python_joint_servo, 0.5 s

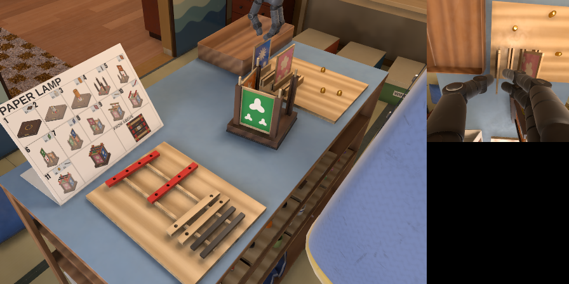R joints 96 38 -123 64 -64 16 -76, 933 -481 200, 1 0 -100, -97 -25 0, 15, tips 0 -19 176, 15 18 178, -15 18 178. Torso joints 914. Base. Camera 29 404 797, 60 -43 -68, -58 -81 0
arm.servo_j([1.671, 0.664, -2.153, 1.116, -1.122, 0.280, -1.332])
arm.gripper.move(0.015)
arm.move_thumb(0.000, -0.019, 0.176)
arm.move_index(0.015, 0.018, 0.178)
arm.move_middle(-0.015, 0.018, 0.178)
torso.move(0.914)
base.move(0.000, 0.000, 0.000)

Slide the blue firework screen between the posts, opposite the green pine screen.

arm.servo_j([1.624, 0.653, -2.149, 1.084, -1.086, 0.279, -1.343])
